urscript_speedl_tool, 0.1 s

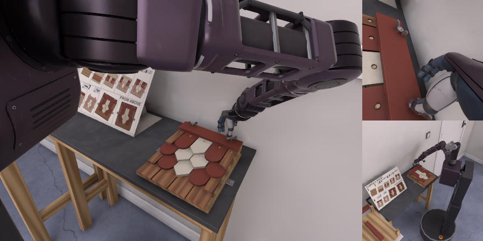R 186 399 617, 0 100 -1, -23 1 97, 40, tips 12 15 104, 20 68 105, 6 68 105, -8 34 55, -18 33 50. Base. Camera 475, 3 50 87, 100 -6 0

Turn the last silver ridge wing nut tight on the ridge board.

speedl(in_tool([-0.001, -0.011, -0.038, 0.00, 0.00, 0.00]), a=5)
rq_move(187)
set_thumb([0.000, 0.000, 0.000])
set_index([0.000, 0.000, 0.000])
set_middle([0.000, 0.000, 0.000])
set_ring([0.000, 0.000, 0.000])
set_little([0.000, 0.000, 0.000])
set_base([0.000, 0.000, 0.00])
